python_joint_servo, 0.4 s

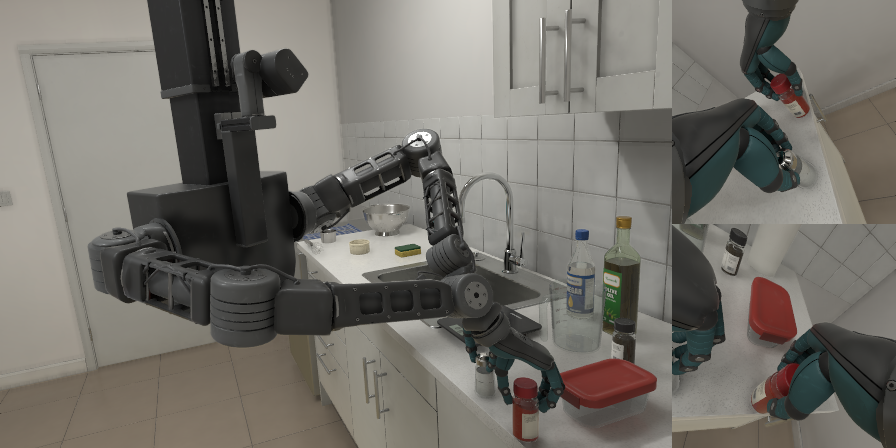R joints 85 -1 -97 61 -112 50 -144, 627 154 74, 0 0 -100, 82 57 0, 38, tips 15 18 124, 21 69 125, 4 71 125, -12 67 122. L joints -51 129 31 121 55 -34 73, 516 227 74, -1 0 -100, -97 25 1, 29, tips 15 -22 125, 21 -65 126, 4 -66 126, -12 -63 122. Torso joints 385. Base. Camera 913 -583 569, -67 71 -21, 73 67 -9
right.servo_j([1.490, -0.017, -1.689, 1.066, -1.950, 0.877, -2.507])
right.gripper.move(0.038)
right.move_thumb(0.015, 0.018, 0.124)
right.move_index(0.021, 0.069, 0.125)
right.move_middle(0.004, 0.071, 0.125)
right.move_ring(-0.012, 0.067, 0.122)
left.servo_j([-0.889, 2.258, 0.533, 2.108, 0.964, -0.588, 1.271])
left.gripper.move(0.029)
left.move_thumb(0.015, -0.022, 0.125)
left.move_index(0.021, -0.065, 0.126)
left.move_middle(0.004, -0.066, 0.126)
left.move_ring(-0.012, -0.063, 0.122)
torso.move(0.385)
base.move(0.000, 0.000, 0.000)

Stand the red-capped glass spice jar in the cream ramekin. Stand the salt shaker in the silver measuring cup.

right.servo_j([1.515, -0.014, -1.678, 1.078, -1.941, 0.903, -2.493])
right.gripper.move(0.020)
right.move_thumb(0.016, 0.038, 0.120)
right.move_index(0.021, 0.059, 0.123)
right.move_middle(0.004, 0.064, 0.124)
right.move_ring(-0.012, 0.065, 0.122)
left.servo_j([-0.837, 2.263, 0.512, 2.111, 1.038, -0.566, 1.199])
left.gripper.move(0.011)
left.move_thumb(0.017, -0.043, 0.120)
left.move_index(0.020, -0.054, 0.122)
left.move_middle(0.004, -0.060, 0.123)
left.move_ring(-0.012, -0.060, 0.122)
